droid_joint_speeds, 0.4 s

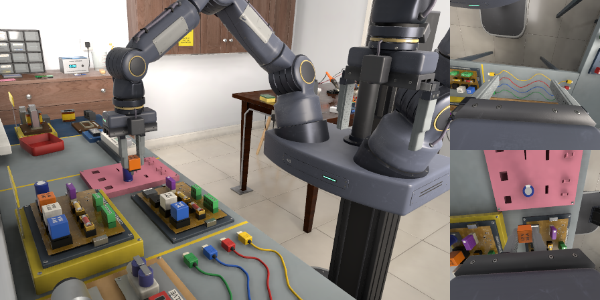R joints -4 48 -4 76 -21 58 -77, 574 -208 101, 1 -1 -100, -100 2 -1, 27. L joints -22 2 -17 109 -21 72 12, 361 255 265, 0 0 -100, 0 100 0, 110. Torso joints 516. Base. Camera 855 522 414, -57 -75 -35, -80 60 3

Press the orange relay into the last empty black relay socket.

[-0.29, 0.11, 0.00, 0.23, -0.04, -0.22, 0.40, 1.00, 0.00, 0.00, 0.00, 0.00, 0.00, 0.00, 0.00, 0.00, 0.000, 0.000, 0.000, 0.000]
